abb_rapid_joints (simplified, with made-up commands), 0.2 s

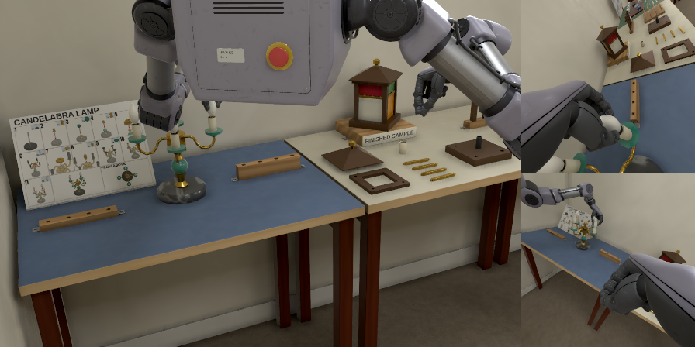R joints 4 47 129 83 -83 -6, 395 -256 376, -21 25 -94, 66 75 5, 0, tips 15 41 124, 21 52 125, 5 49 125, -12 41 60, -27 39 55. L joints 27 23 86 33 -78 -18, 605 394 293, 0 1 -100, -95 30 0, 25, tips 15 -26 124, 22 -65 125, 5 -67 125, -12 -42 56, -28 -40 51. Torso joints 710. Base. Camera -1037 -350 831, 86 31 -40, 32 -95 -5
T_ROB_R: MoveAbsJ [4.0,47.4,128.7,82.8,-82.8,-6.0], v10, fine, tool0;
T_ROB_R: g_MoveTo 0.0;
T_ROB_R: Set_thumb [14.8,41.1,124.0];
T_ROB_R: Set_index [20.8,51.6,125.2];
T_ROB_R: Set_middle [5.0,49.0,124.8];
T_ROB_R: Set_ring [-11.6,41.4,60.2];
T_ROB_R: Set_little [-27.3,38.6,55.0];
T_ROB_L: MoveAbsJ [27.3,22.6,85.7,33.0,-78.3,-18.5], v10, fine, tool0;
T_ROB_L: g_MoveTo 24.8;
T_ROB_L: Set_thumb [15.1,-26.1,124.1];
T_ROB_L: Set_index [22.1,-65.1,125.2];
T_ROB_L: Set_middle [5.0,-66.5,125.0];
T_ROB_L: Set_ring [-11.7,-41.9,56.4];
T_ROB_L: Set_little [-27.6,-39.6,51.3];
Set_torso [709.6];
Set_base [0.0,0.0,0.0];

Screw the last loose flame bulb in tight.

T_ROB_R: MoveAbsJ [4.0,47.4,128.7,82.8,-82.9,-5.9], v10, fine, tool0;
T_ROB_R: Set_thumb [15.8,45.1,122.9];
T_ROB_R: Set_index [20.8,49.3,124.5];
T_ROB_R: Set_middle [5.0,48.7,123.9];
T_ROB_R: Set_ring [-11.5,41.4,60.3];
T_ROB_R: Set_little [-27.3,38.6,55.1];
T_ROB_L: MoveAbsJ [35.1,25.9,73.6,51.0,-86.5,-48.9], v400, fine, tool0;
T_ROB_L: g_MoveTo 9.9;
T_ROB_L: Set_thumb [14.7,-40.0,120.2];
T_ROB_L: Set_index [22.1,-59.3,123.9];
T_ROB_L: Set_middle [5.0,-59.5,122.2];
T_ROB_L: Set_ring [-11.6,-42.4,55.8];
T_ROB_L: Set_little [-27.5,-40.1,51.0];
